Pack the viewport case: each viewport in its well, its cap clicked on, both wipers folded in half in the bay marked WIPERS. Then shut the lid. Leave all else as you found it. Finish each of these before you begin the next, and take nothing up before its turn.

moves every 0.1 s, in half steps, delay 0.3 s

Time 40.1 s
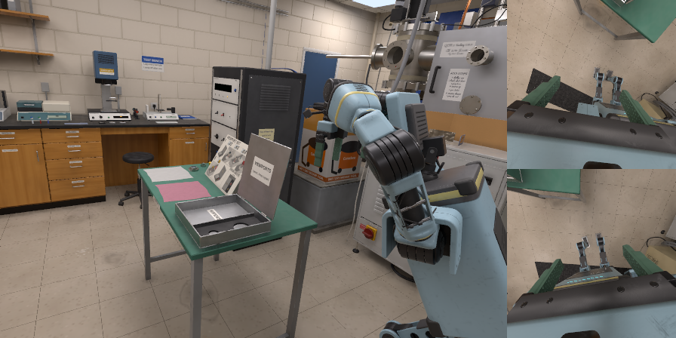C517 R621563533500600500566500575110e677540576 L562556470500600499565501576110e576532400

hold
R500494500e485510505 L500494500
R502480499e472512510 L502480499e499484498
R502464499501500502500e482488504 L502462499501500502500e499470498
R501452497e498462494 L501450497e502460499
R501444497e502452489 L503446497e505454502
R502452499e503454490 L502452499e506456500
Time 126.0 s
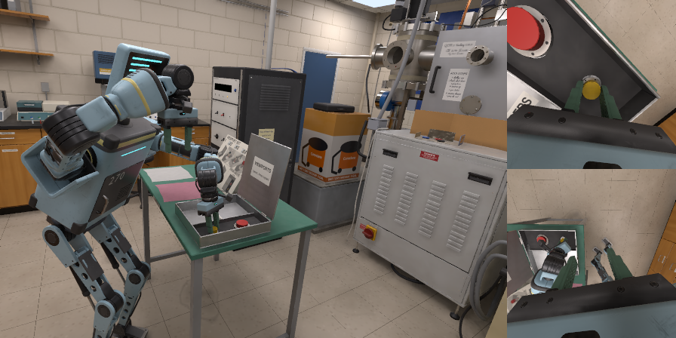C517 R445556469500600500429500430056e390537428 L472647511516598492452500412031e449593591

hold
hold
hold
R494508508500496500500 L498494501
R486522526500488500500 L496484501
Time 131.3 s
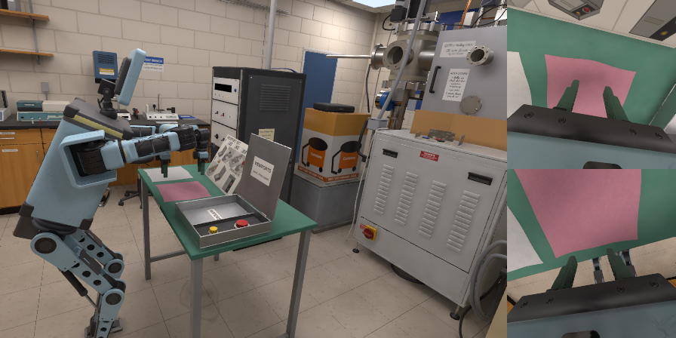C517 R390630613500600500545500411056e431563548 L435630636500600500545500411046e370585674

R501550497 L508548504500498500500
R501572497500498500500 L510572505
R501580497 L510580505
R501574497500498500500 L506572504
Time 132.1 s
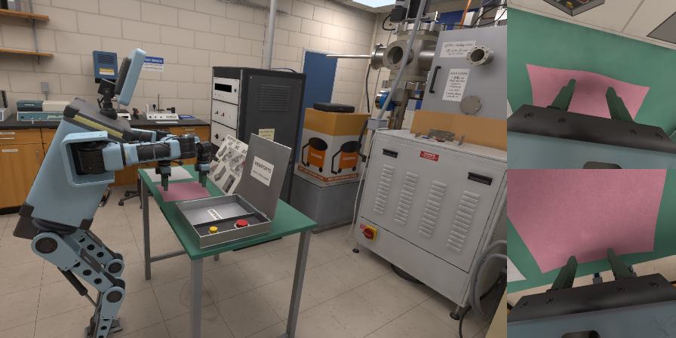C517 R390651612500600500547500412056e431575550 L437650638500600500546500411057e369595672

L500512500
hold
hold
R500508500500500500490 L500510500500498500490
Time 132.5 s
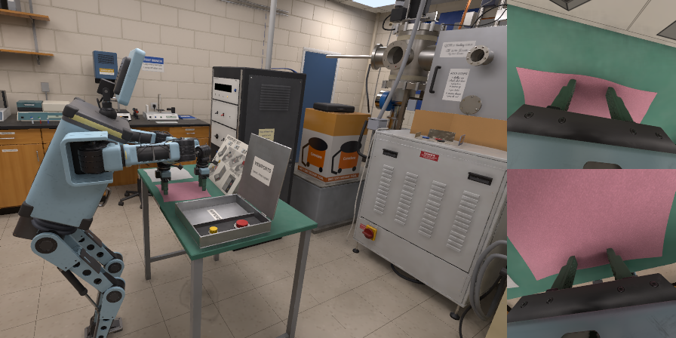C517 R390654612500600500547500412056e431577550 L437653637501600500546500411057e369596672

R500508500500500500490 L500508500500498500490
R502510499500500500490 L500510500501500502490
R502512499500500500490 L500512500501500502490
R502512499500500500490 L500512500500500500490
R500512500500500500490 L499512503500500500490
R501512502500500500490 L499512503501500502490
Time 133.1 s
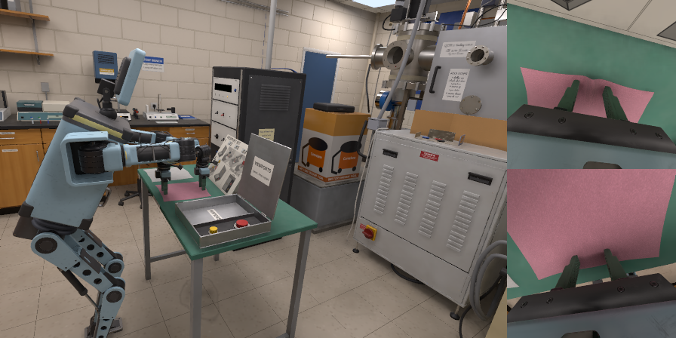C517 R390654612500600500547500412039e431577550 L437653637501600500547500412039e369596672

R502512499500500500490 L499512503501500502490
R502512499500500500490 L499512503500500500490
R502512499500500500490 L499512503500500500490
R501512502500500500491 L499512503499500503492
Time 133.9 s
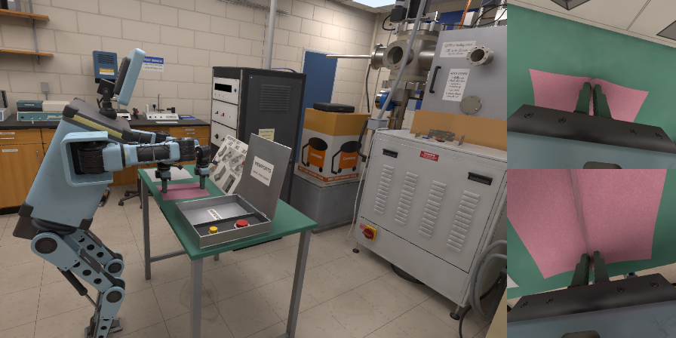C517 R390654612500600500547500412004e431577550 L437653637500600500547500412004e369596672

R500486500 L501486502500500500495
R500488500
L498496501
hold
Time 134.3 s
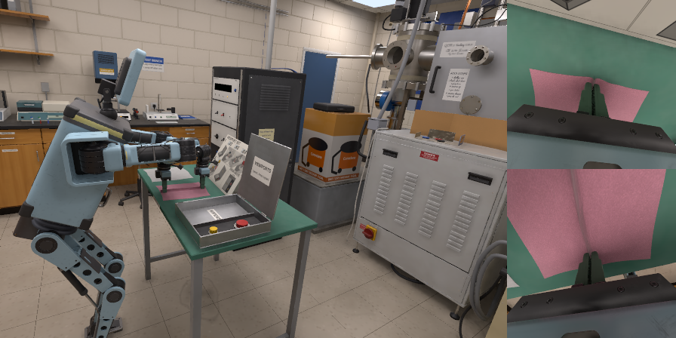C517 R390653612500600500547500412003e431576550 L437652637500600500547500412002e369596672

hold
R496478501 L499476496
R496450501499500503500e499468498 L498448494502502499500
R498424501 L499422496
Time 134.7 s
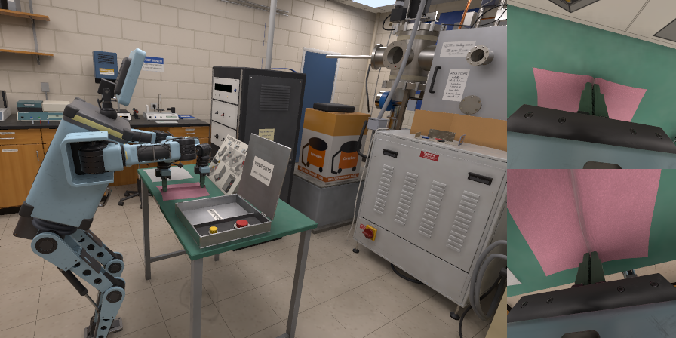C517 R390652612500600500547500412003e431575550 L437651638500600500547500412002e369595672

R497408499 L500408500
R499398498 L500398500501498502500
R504396492500498500500 L501398497501496502500
R513402476500492500500 L504402488500492500500e512436487
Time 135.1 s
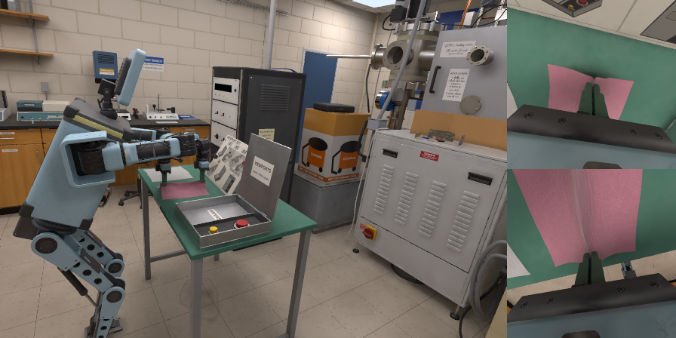C517 R390639612499600500547500412003e431566548 L437638637501600500546500411002e370588673

R522410459500486500500 L509410478500486500500e514430480
R532430440500480500500 L513430470500480500500e518442473
R538450427500476500500 L515452465500478500500e519448468
R536466434498480501500 L515466469500480500500e515462471
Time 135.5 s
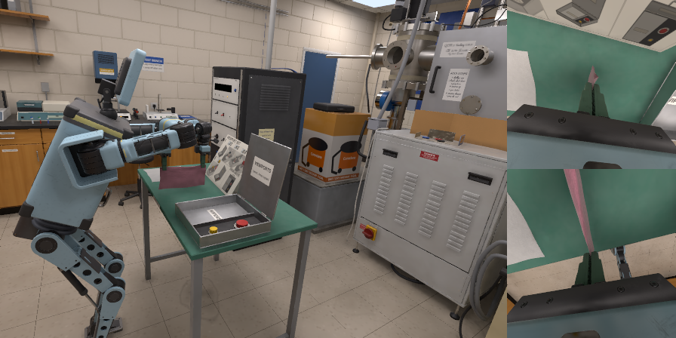C517 R392616609500600500551500414003e433555541 L438616635501600500550500413002e373574671

R529476450497484499500 L510476475500482500500e513480476
R515488476 L504490488e505494490
R504498494500498500500 L501496497
hold
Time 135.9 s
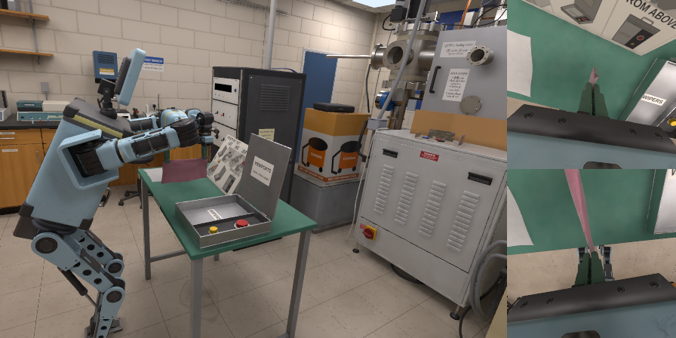C517 R400606594499600500563500423003e437553525 L441605628500600501563501422002e376566664

hold
R500500500
hold
hold
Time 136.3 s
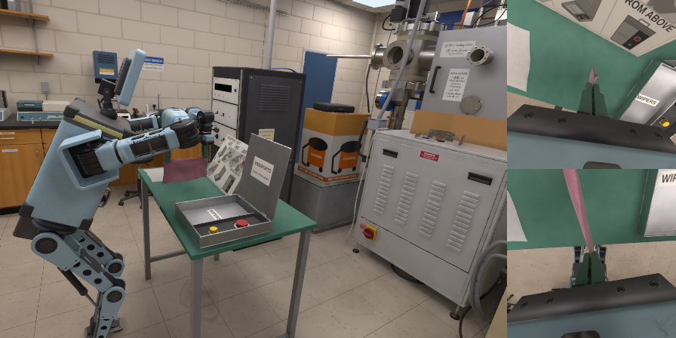C517 R401605593500600500565500424003e438553524 L441604627500600500565500424002e376565664

hold
hold
B501498498
B504493493
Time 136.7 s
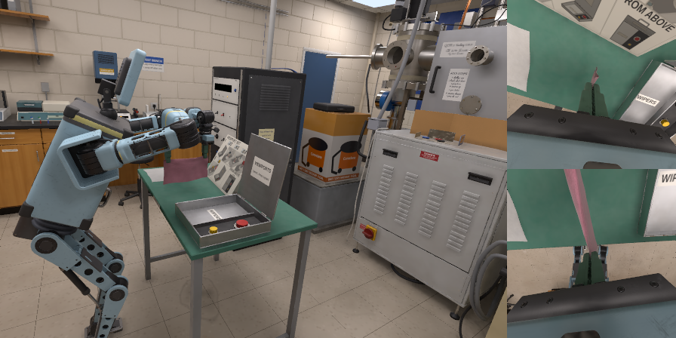C517 R401605593500600500565500424003e438553524 L441604627500600501565500424002e376565664

B508486487
B512479482
B515473477
B517469473
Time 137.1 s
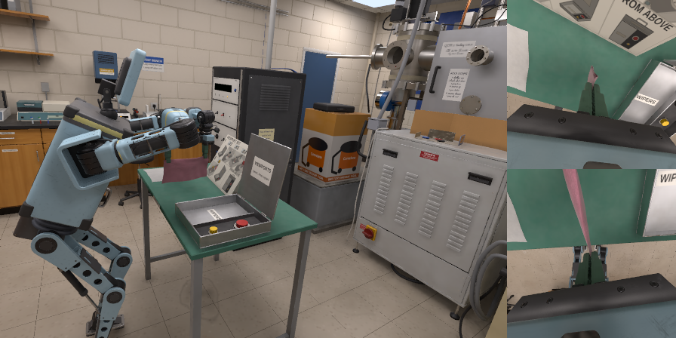C517 R403605591500600500564500423003e440553520 L443604624500600500564500423002e381565661

B518468471
B519467470
B518467471
L500500500 B517470473
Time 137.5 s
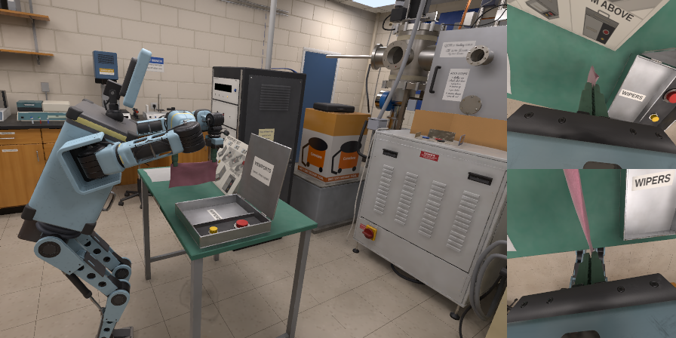C517 R417605576500600500558500419003e449553502 L460604606500600500558500418002e402565647

B515473476
B512479481
B508485486
B504492492
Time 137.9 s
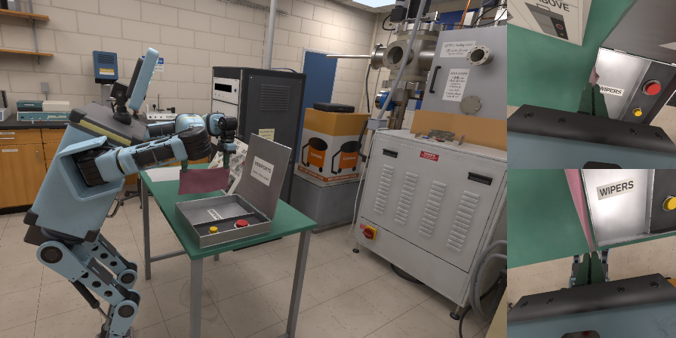C517 R431605557500600500551500414003e456553482 L477604584500600501550501414002e422565630

hold
hold
hold
hold
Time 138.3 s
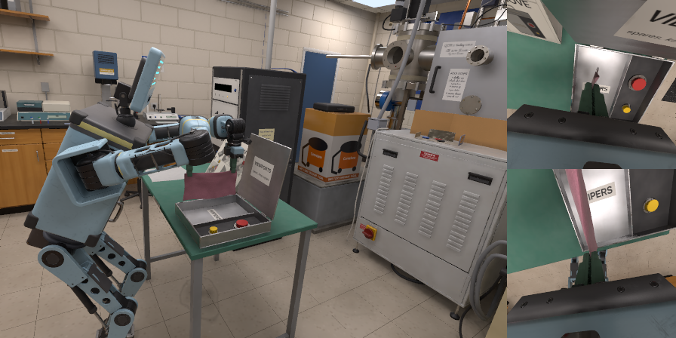C517 R437605549500600500548500412003e458553475 L483604574500600501547501412002e428565624

hold
hold
hold
hold
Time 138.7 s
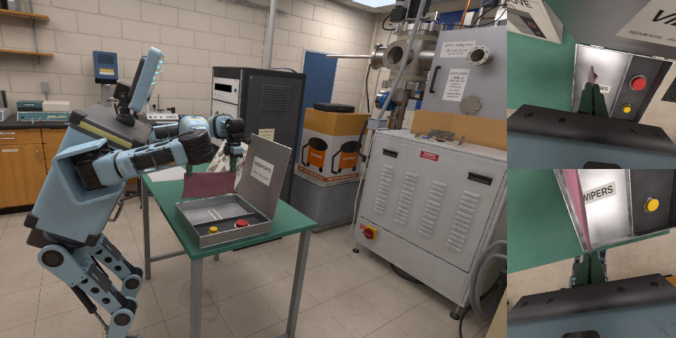C517 R436605550500600500548500412003e458553475 L483604575500600500547500412002e427565625

hold
hold
hold
hold
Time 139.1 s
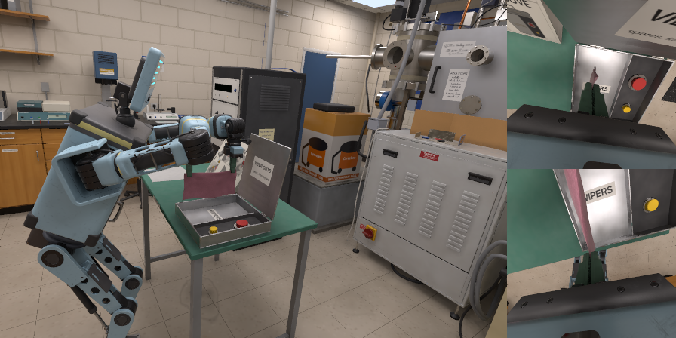C517 R436605550500600500548500412003e458553475 L483604575500600500547500412002e427565625

hold
hold
hold
hold
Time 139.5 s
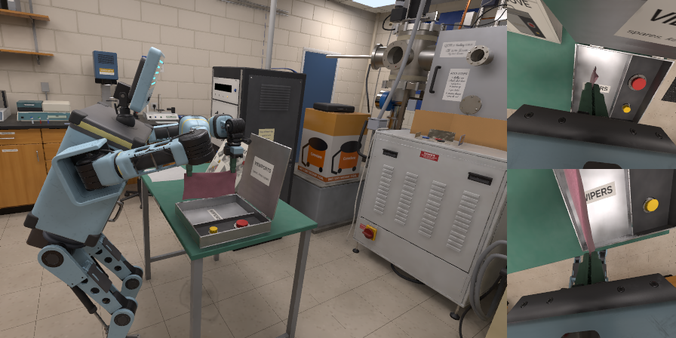C517 R436605550500600500548500412003e458553475 L483604575500600500547500412002e427565625

hold
hold
hold
hold
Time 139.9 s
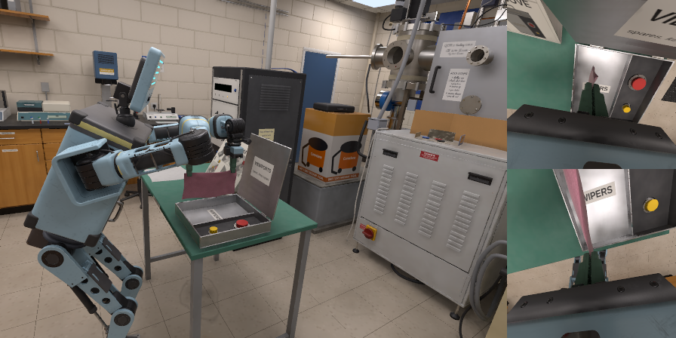C517 R436605550500600500548500412003e458553475 L483604575500600500547500412002e427565625

hold
hold
hold
hold
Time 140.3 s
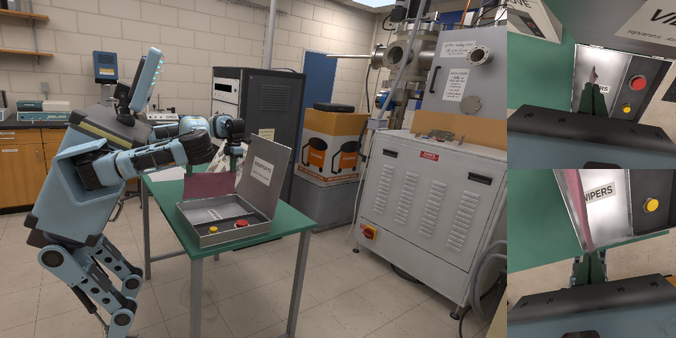C517 R436605550500600500548500412003e458553475 L483604575500600500547500412002e427565625

hold
hold
R494508515500498500500 L494508519500498500500
R490518527500494500500 L486518539500496500500
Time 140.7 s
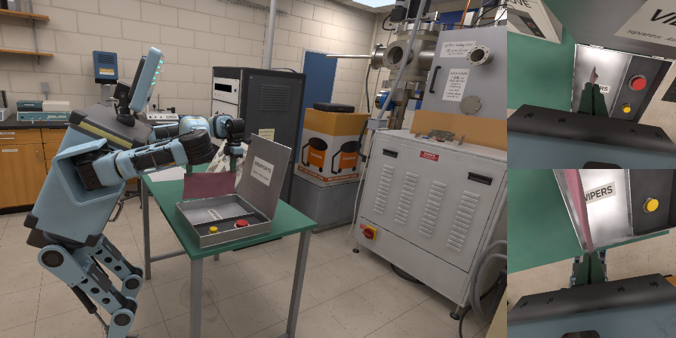C517 R436605550500600500548500412003e458553475 L483604575500600500547500412002e427565625

R489534536500494500500 L484534550498494501500
R490548533499494498500 L484550546498494501500
R496564514 L493566523
R504574494 L505574496
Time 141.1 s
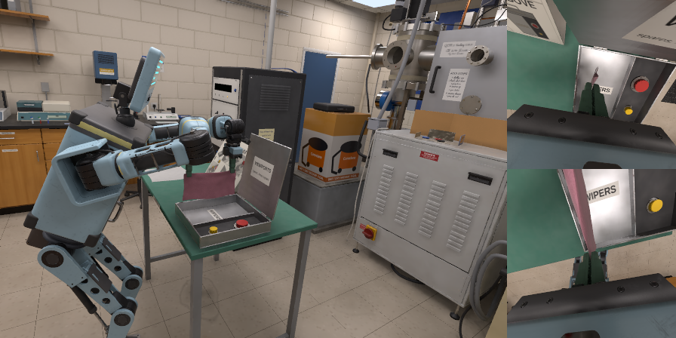C517 R435608553500600500550500413003e458555481 L481607580501600500549500413002e425568632

R516572473e510536475 L516572473
R525566462e511534458 L522566461
R529560454e508530451 L526560453
R529558450 L529558450
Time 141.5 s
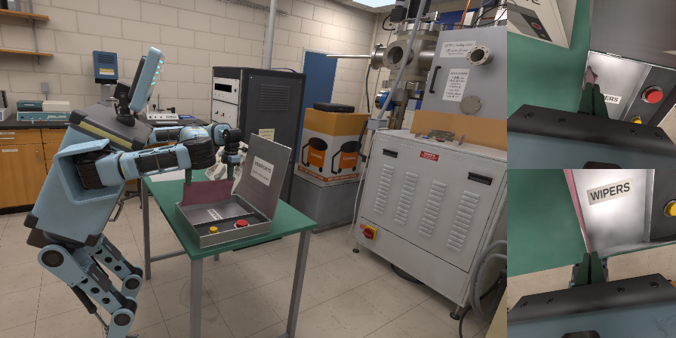C517 R435623555500600500552499415003e460563481 L480622583500600500551500414002e425576633

R531552449 L532552446
R530554447 L532554446
R532552446 L530550447
R531550449 L529550450
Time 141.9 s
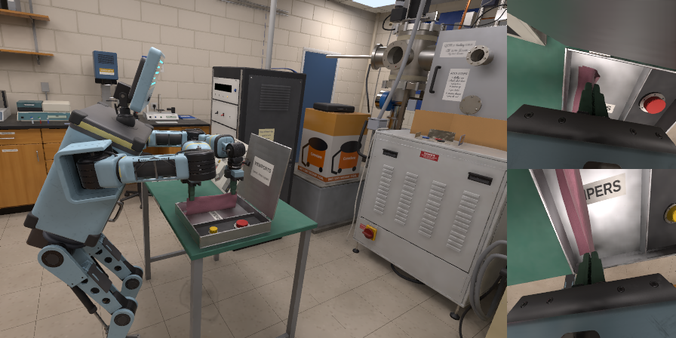C517 R441636545500600500552500415003e462570469 L486635573500600500551500414002e430582621

R527542455 L527542455
R523530462 L521530463
R512516481 L512514479
R504504494
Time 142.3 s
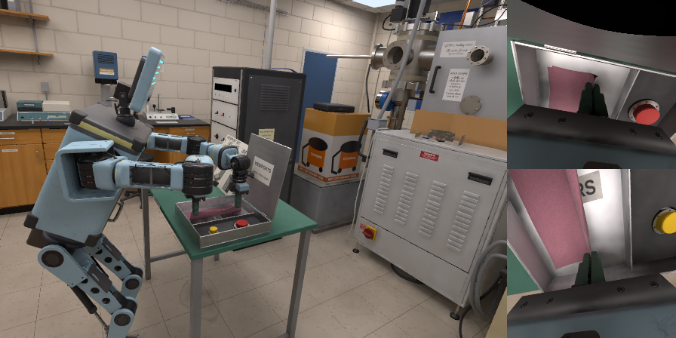C517 R448647533500600500552500415003e461576458 L493647562499600500551500414002e433588606

L501502502
hold
L500500500
R500500500500500500536 L500500500500500500536
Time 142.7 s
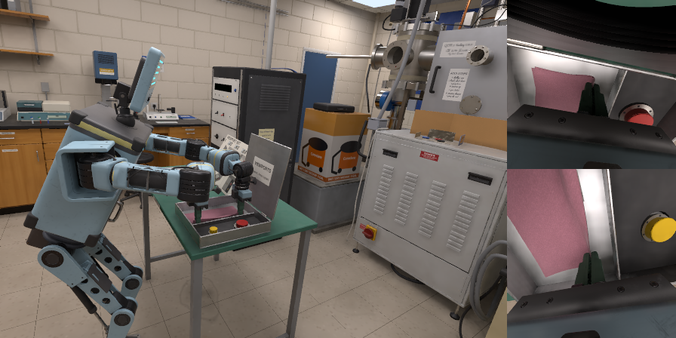C517 R450650530500600500552500415003e460577455 L496649558500600500551500414002e433589601

L500500500
hold
hold
hold
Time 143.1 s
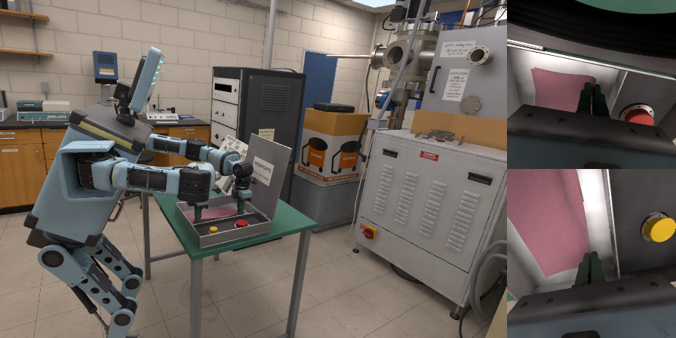C517 R450650530500600500552500415015e460577455 L496650558500600500551500414019e433589601

hold
R500496500 L500496500
R500474500 L500474500
R500450500e497466499 L500448500
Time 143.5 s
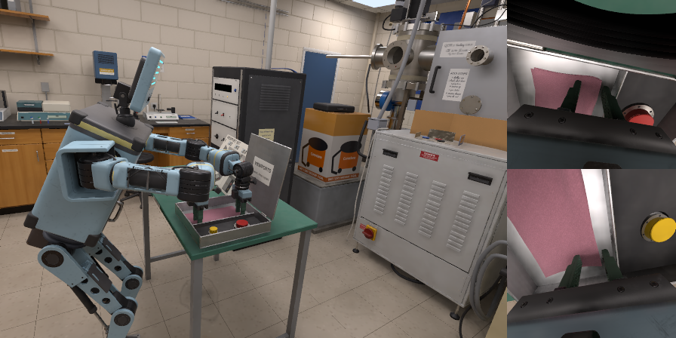C517 R450650530500600500552500415039e460577455 L496650558500600500551500414038e433589601

R498426501 L500426500
R498412501 L500414500
R500420500 L501420502
R500440500 L500440500
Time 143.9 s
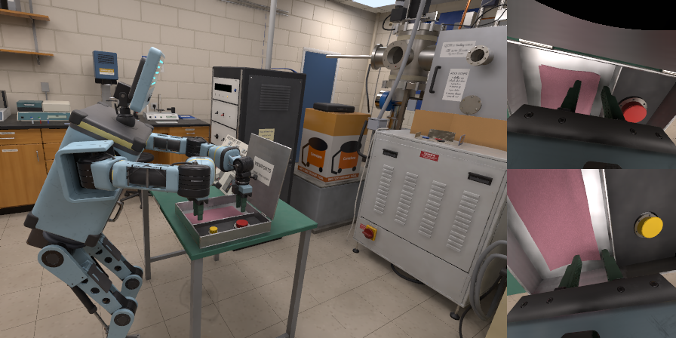C517 R450640530501600500552500415039e460571454 L496639558500600500551500414038e433583602

R500468500 L500468500
hold
R502500499
hold
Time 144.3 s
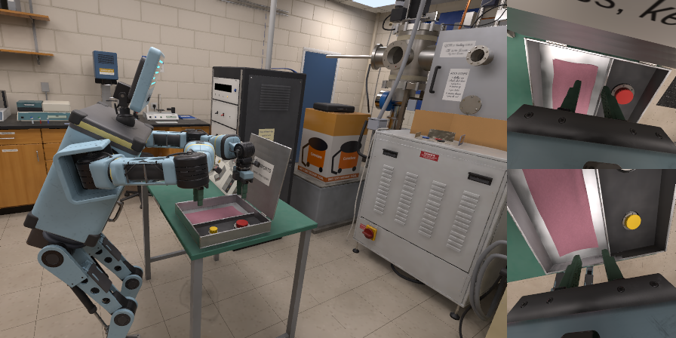C517 R450626530500600500552500415039e458564453 L496626558500600500551500414038e433576602

R501500497500500500518 L499500503500500500518
R511498488500506500500 L484498510500506500500
R521496474500512500500 L469498519500512500500
R529494460500520500500e486494454 L452496532500518500500
